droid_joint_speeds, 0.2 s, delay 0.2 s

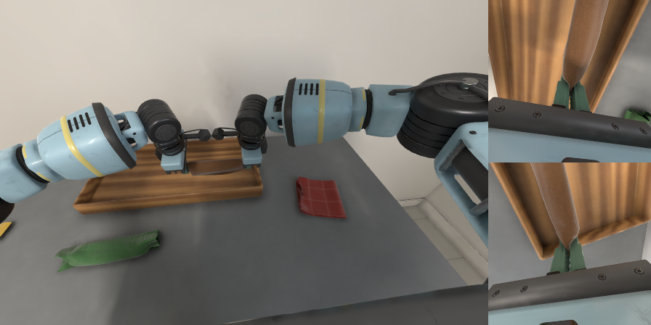R joints 119 19 -107 87 84 -70 -19, 574 -71 97, 26 1 -96, 96 -1 26, 4. L joints 103 28 -84 91 70 -85 -29, 577 125 97, 26 -1 -97, -97 2 -26, 5. Torso joints 451. Base. Head -7 45. Camera 168 -10 509, 71 -9 -70, -12 -99 0

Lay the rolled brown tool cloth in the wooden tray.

[-0.04, -0.06, 0.02, -0.16, -0.06, 0.06, -0.06, 0.97, 0.00, -0.04, 0.01, -0.17, -0.02, 0.06, -0.11, 0.96, 0.000, 0.000, 0.000, 0.00, 0.00, 0.00]
